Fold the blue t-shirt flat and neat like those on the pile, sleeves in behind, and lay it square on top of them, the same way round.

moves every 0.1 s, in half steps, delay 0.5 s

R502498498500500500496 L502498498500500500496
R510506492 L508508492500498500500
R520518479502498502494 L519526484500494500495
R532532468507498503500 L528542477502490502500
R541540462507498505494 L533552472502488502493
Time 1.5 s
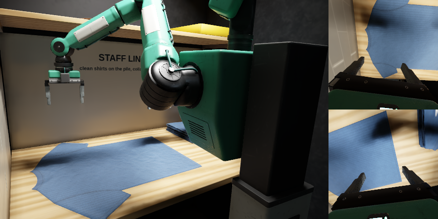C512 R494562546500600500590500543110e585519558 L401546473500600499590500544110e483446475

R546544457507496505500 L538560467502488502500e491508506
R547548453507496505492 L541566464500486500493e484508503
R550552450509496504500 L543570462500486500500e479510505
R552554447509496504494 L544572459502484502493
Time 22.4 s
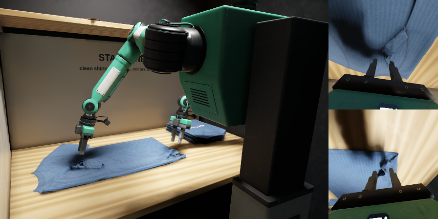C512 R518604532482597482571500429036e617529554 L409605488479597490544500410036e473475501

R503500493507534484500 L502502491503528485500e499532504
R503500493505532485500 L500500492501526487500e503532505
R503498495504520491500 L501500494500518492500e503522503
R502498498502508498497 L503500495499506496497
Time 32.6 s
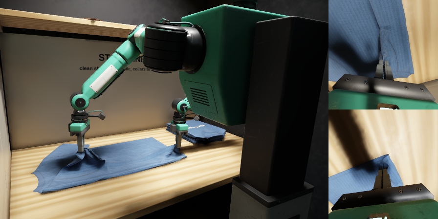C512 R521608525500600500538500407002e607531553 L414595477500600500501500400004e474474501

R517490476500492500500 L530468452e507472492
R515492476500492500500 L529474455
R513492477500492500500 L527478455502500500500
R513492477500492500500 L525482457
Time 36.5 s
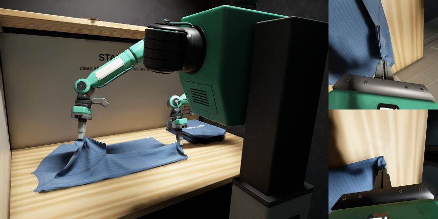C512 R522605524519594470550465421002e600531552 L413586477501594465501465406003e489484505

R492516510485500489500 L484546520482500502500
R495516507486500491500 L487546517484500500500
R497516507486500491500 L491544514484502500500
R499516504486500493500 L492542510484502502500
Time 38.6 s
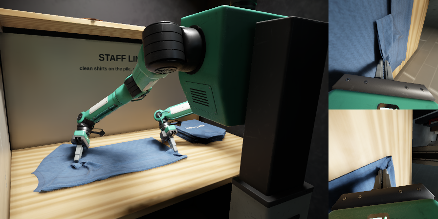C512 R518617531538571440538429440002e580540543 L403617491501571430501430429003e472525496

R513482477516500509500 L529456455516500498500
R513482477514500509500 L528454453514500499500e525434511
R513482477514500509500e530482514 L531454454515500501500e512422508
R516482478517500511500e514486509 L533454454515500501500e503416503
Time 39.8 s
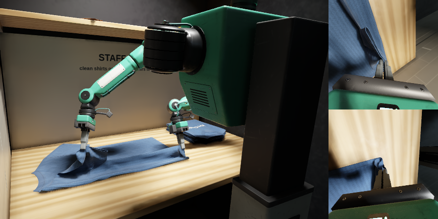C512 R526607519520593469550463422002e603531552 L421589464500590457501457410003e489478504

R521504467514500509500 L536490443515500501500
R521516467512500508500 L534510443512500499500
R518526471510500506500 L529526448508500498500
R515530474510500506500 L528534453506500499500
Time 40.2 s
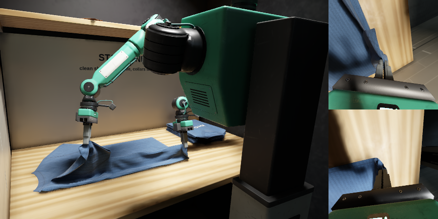C512 R529604515514597478552474419002e607530553 L427581456500594467501467406003e488467502

R515528474510500506500 L525534457506500501500
R511518483 L516520472
R504506491502500502500 L508506488
hold
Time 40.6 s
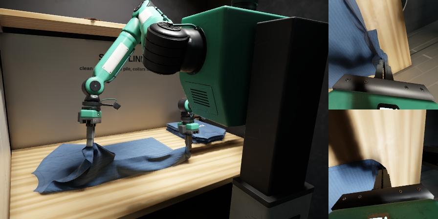C512 R533607508507599488554486417002e611531553 L435581443500597476501476403003e476455496

hold
R502498500
hold
L502500498
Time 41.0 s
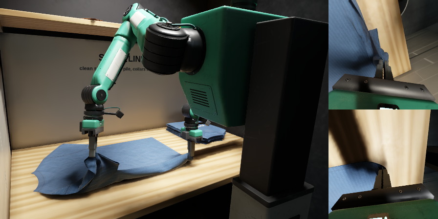C512 R535611505505600492554491416002e612534552 L438585438500598479501479402003e470458496

hold
hold
L502500498
hold
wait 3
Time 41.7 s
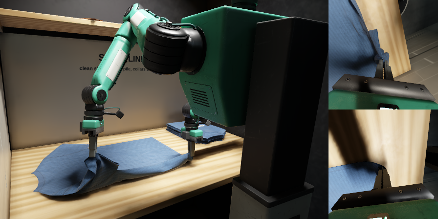C512 R535611505505600492554491416002e612534552 L438586438500598479501479402003e470459496

R494488510498500498500 L492486512498500500500
R486478521493500495500 L482472529496500499500
R481472527490500494500 L477464536494500499500e530466495
R483474526490500492500 L477468536492500500500
R483480526488500492500 L475482543490500500500
R485490526486500491500 L470500548488500501500
R487502523486500491500 L471518545485500499500
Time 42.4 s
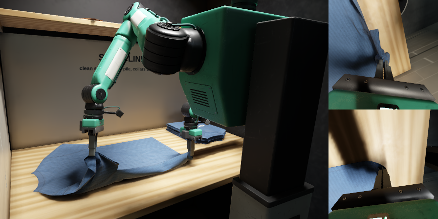C512 R534609507506599490554488416002e611533552 L436583441500597477501477403003e471455495

R489508517488500492500 L474530539485500499500
R492510512488500492500 L477536534488500501500
R492510510488500492500 L477534534488500501500
R492510510488500492500 L479534533488500501500
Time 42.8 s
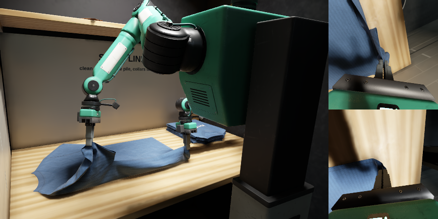C512 R530605513512597481553477418002e608530553 L430580450500596470501470404003e482457498

R492510512488500492500 L479536535488500501500
R492512512488500492500 L477536536488500501500
R490512512488500492500 L477534536488500501500
R492510512488500490500 L477534534488500501500
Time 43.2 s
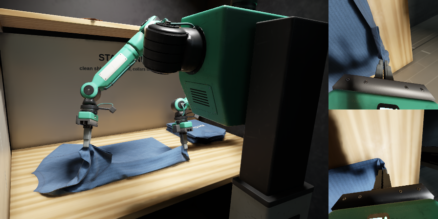C512 R528607516517595473551468420002e606531553 L426586457501592462501462408003e486468502

R492510512488500490500 L477534534488500501500
R492510512488500492500 L477534534488500501500
R492510512488500492500 L479534533488500501500
R493510514488500492500 L479534533488500501500
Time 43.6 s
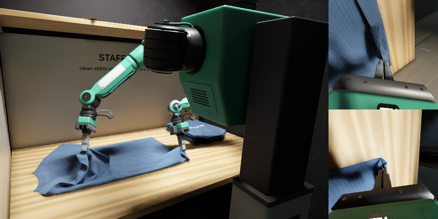C512 R526610519523590464549457424002e601533551 L420594466501588452501452412003e488485505

R492510512488500492500 L479534535487500499500
R492510512488500492500 L477534536487500499500
R492512512488500492500 L477534534486502501500
R490510512488500492500 L477534534486502501500
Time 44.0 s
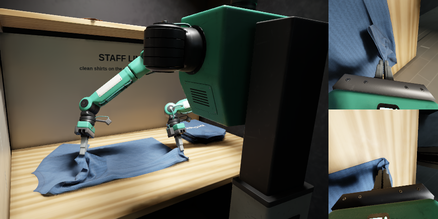C512 R524612522528586457546448428002e597535550 L416601473501584445501445416003e487494505

R492510512488500492500 L478534531488500501500
R494508510490500494500 L483526526492500500500
R497506505493500495500 L487518517496500501500
R499504504493500497500 L491512514496500501500
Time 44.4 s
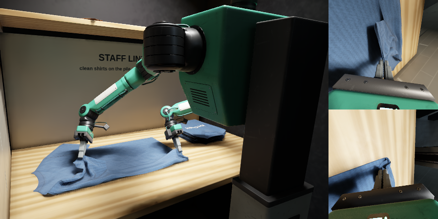C512 R522615525533579448542438434002e591538548 L410610482501577436501436423003e481510503

R499504504495500497500 L494510512
R498502502497500497500 L495506507498500500500
hold
hold
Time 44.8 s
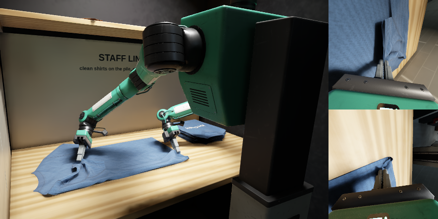C512 R521617528537573443539432438002e586539545 L407615488501572431500431428003e476518500

hold
hold
hold
L502496500
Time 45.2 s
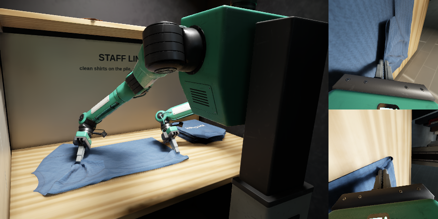C512 R520618528538571440538429440002e583540544 L405618490501571429501429429003e472522497

hold
L502496500
hold
hold
R507498503 L504498501
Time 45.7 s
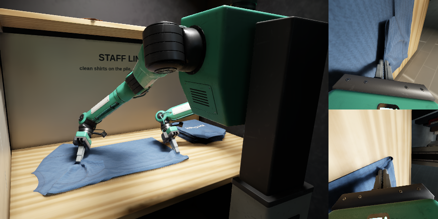C512 R520618528538571440538429440002e582540544 L405617490501571429501429429003e472522497

R510498506500500500516 L505498505500500500515
L505496505
R504496501
hold
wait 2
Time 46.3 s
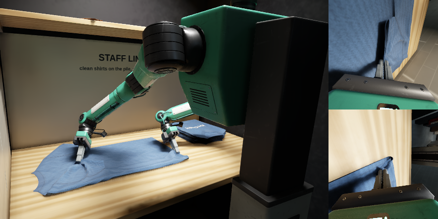C512 R520618529538571440538429440002e583540544 L405617490501571429501429429003e472522497

hold
hold
hold
hold
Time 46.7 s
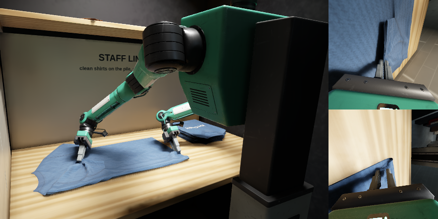C512 R521617530538571440538429440018e583540544 L406617491501571429501429429003e472522497

L502496500
R497492505 L503492505
R492486512500500500504 L503486514500500500503
R488478519 L501478522
R487472523500500500505 L500470527500500500506
R482458529 L501456533
R480444531500500500507 L502444536500500500507e491472506
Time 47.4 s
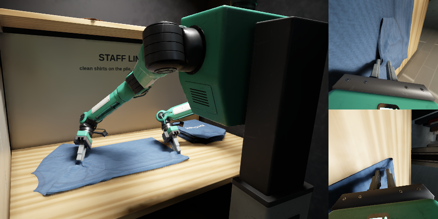C512 R521617530538571440538429440018e583540544 L406617491501571429501429429018e473522498

R483434526 L503432532e496462509
R488432521 L503432524
R496454511 L503454512
R500482502
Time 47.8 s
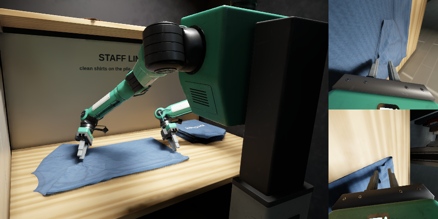C512 R518613534538570440538429440028e580536545 L406612497501571429501429429027e472519498

L502498498
hold
hold
hold
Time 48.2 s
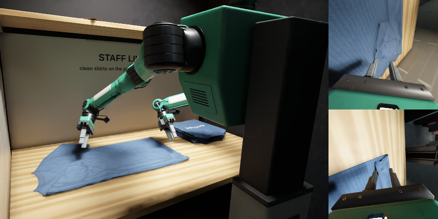C512 R515599540538571440538429440035e579530548 L406599503501571429501429429034e474511501

Re496500501 Le494506499
R502496498e497504505 L502496498e496508501
R502496500e499510504 Le500512502
Re501514504 Le502514502
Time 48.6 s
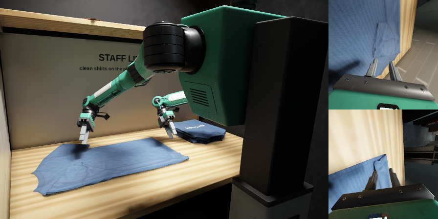C512 R515599540538570440538429440035e579530548 L406599503501571429501429429034e473511501

Re501518506 Le503514503
Re503520505 Le503516503
Re503522505 L502496500e505518503
Re503522505 Le505518503
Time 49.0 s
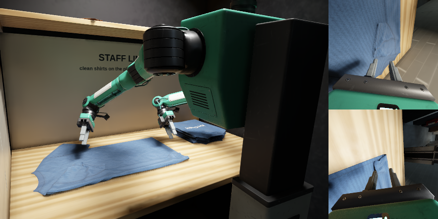C512 R515599540538570440538429440035e579530548 L406598503501571429501429429034e474511501

Re502524508 Le505520503
Re502524508 Le505520503
Re502526508 Le505522503
Re501526506 Le505522503
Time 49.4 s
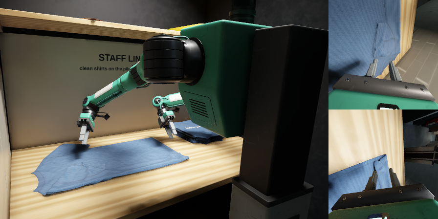C512 R515599540538571440538429440035e581535550 L406598503501571429501429429034e476514503

Re501526506 Le504522501
Re501524504 Le502522502
Re499524504 Le502522502
Re499520504 L502498498e500520500
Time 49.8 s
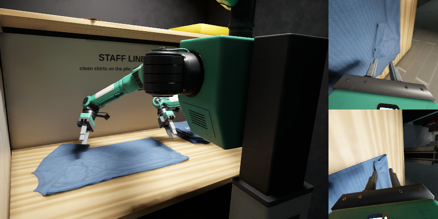C512 R515599540538571440538429440035e583540553 L406598503501571429501429429034e479517504

Re498518502 Le500520500
Re498516500 Le498516500
R502500498e496514501 Le498516498
Re498510500 L502500498
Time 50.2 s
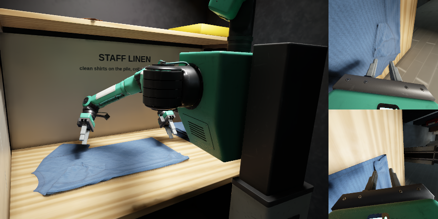C512 R515599540538571440538429440035e584545554 L406598504500571429501429429034e481520504

R502500500
hold
hold
hold
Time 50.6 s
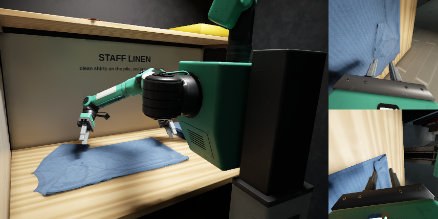C512 R515599540538570440538429440035e585548555 L406598503500571429501429429034e482523504

hold
R492502512505500505500e490488500 L494502510507500503500
R483506526508500508500e486470501 L485504524512500506500
R478506538511500512500e482460502 L477506534516500509500
R475508543513500513500e482464500 L471508537519502510500
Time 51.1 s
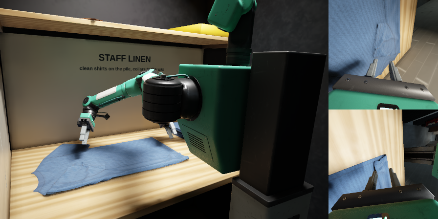C512 R515599540538570440538429440035e585548555 L406598503501570429501429430034e482523504

R472508547516500515500e477478497 L470508541521502512500
R471510552518500516500e476490495 L467508546523502513500
R467512554518500518500e480494494 L466510549523502513500
R466514557518502518500 L464512551524504515500
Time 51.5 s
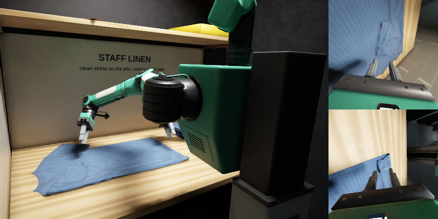C512 R512600545534575443541434437035e583543556 L403599508498575434503434425034e480523504

R464514561518502518500 L463514555526504515500
R463512564521502520500 L462512558528506514500
R463514564521502520500 L461514556526506515500
R464516561521502520500 L461514556526506517500
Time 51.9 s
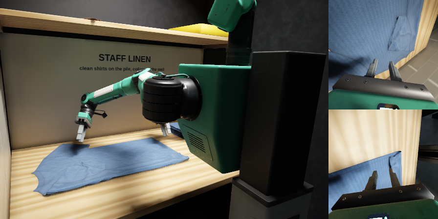C512 R506602555526583452547445431035e580540555 L397601517491583445507446416034e478522504

R464518559518504518500 L463514555526508517500
R464518559518504518500 L463516553526508515500
R467520556518504518500 L464518551523508513500
R469520554518504518500 L465518547521508514500
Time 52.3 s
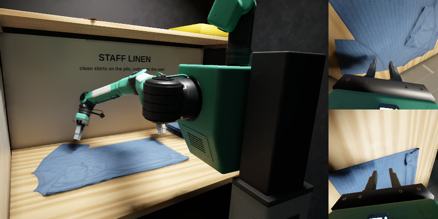C512 R497605570512593465553464423035e576539554 L387605530479591464509465407034e473524503

R472520549516502517500 L471518543521508514500
R473518545516502515500 L474518539519508512500
R478518538513504511500 L477518534516506509500
R482518531510504510500 L481516527514506507500
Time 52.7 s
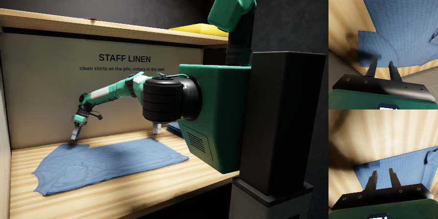C512 R489610583499597477555482418035e572540552 L379609542468593481507483402034e469527501

R489512517 L489510515
R499502504503500503500 L499500504503502503500
hold
hold
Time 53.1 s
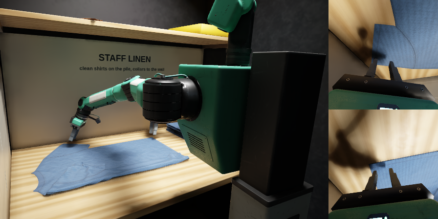C512 R483614593488599488554496416035e567542550 L373613551460592496503496400034e466532500

hold
L502498498
hold
hold
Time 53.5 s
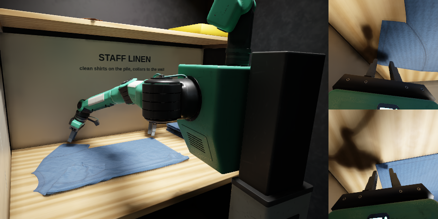C512 R482616595485598490554500416035e566544549 L371615553458591499501500400034e465533500

hold
R502502500 L498502500
R500508502498500498500 L495510503498498500500
R497514505 L491516504
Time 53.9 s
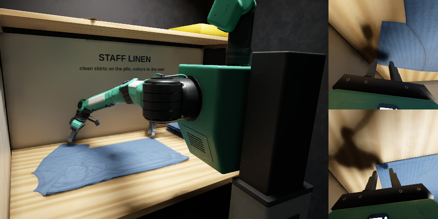C512 R482616595485598490554500416035e566544549 L371615553458591499501500400034e465533500

R497516503498498498500 L489518507498498498500
R498516502498498498500 L491514504
R500512500498500498500 L494512501498500500500
L500506500498500500500
hold
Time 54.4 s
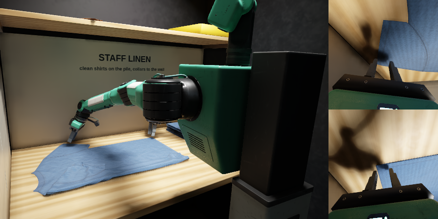C512 R481617596486598489554499416035e564544548 L370616554458591498502499400034e463535499

hold
hold
hold
L503496495
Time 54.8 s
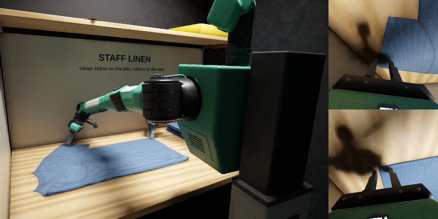C512 R480621598487598487554496416035e553547541 L368620556458591496502497400034e454543494

R507498494
R508502492 L505496493
R508504490 L505498493
R508504492 L503498495
R505502493 L501500496
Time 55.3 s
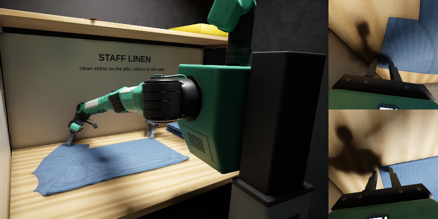C512 R480621598487598487554496416035e553547541 L368620556458591496502497400034e454543494

R502502491 L501502494
R504504491 L503504493
L503502495
R507502494 L502500498
